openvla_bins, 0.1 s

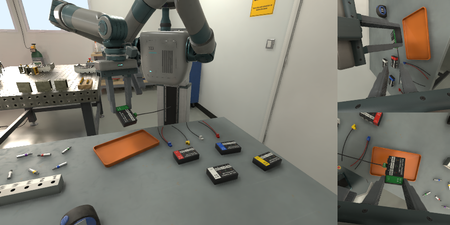R -172 -18 631, 0 93 37, -75 24 -61, 49. L -113 -94 687, 39 85 -36, -43 51 75, 30. Camera 395, 1 -92 -40

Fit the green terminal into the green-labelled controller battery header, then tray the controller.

124 137 128 118 131 121 78 128 127 129 128 128 128 59
